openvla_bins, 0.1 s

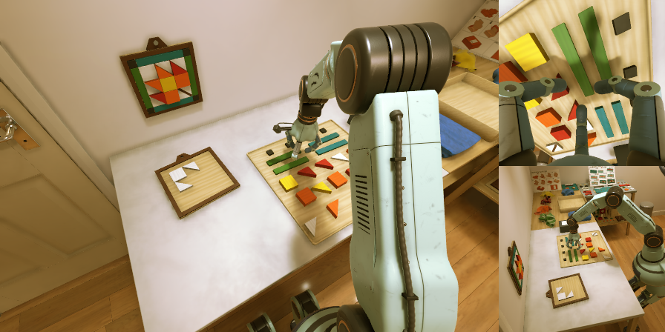R 176 -49 817, -1 64 77, 43 -69 58, 44, tips 0 -33 135, 24 14 133, -25 14 133. Base. Camera 664, 0 -64 -77

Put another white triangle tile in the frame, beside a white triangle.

151 125 130 128 124 123 63 128 129 128 128 128 128 128 128 128 128 128 128
